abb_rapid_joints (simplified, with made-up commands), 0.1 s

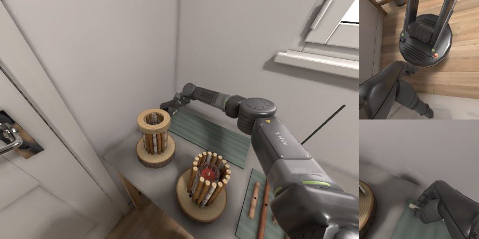R joints 97 35 -101 51 133 -52 -26, 667 -202 806, -21 31 -93, 83 56 0, 0, tips 15 35 124, 16 56 126, 6 44 71, -10 40 63, -21 39 57. L joints 11 61 -43 137 50 -85 -55, 220 262 639, 16 45 -88, 38 79 48, 96, tips 15 12 123, 21 -106 124, 4 -106 125, -13 -107 122, -28 -104 102. Torso joints 182. Base. Head -24 32. Camera 158 -37 1273, 68 -35 -65, -41 -91 7
T_ROB_R: MoveAbsJ [97.0,35.0,-101.1,51.3,132.7,-52.4,-26.3], v10, fine, tool0;
T_ROB_R: g_MoveTo 0.0;
T_ROB_R: Set_thumb [15.1,35.0,124.1];
T_ROB_R: Set_index [16.0,56.1,125.6];
T_ROB_R: Set_middle [6.2,43.7,71.2];
T_ROB_R: Set_ring [-9.7,40.0,63.3];
T_ROB_R: Set_little [-21.2,39.0,57.3];
T_ROB_L: MoveAbsJ [11.5,61.5,-42.5,137.2,50.3,-85.2,-54.5], v10, fine, tool0;
T_ROB_L: g_MoveTo 96.0;
T_ROB_L: Set_thumb [15.1,12.0,123.1];
T_ROB_L: Set_index [21.1,-105.7,124.2];
T_ROB_L: Set_middle [4.0,-106.2,125.3];
T_ROB_L: Set_ring [-12.5,-106.9,121.5];
T_ROB_L: Set_little [-28.1,-104.4,102.2];
Set_torso [182.3];
Set_base [0.0,0.0,0.0];
Set_head [-24.2,32.0];

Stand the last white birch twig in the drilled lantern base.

T_ROB_R: MoveAbsJ [98.2,36.5,-102.8,57.7,131.2,-48.8,-22.2], v300, fine, tool0;
T_ROB_R: Set_thumb [15.3,38.1,123.4];
T_ROB_R: Set_index [16.1,53.3,124.8];
T_ROB_R: Set_middle [6.1,43.6,69.6];
T_ROB_R: Set_ring [-9.7,40.2,62.2];
T_ROB_R: Set_little [-20.5,39.5,56.4];
T_ROB_L: MoveAbsJ [11.5,61.5,-42.5,137.3,50.4,-85.2,-54.5], v10, fine, tool0;
Set_base [-0.1,0.0,0.0];
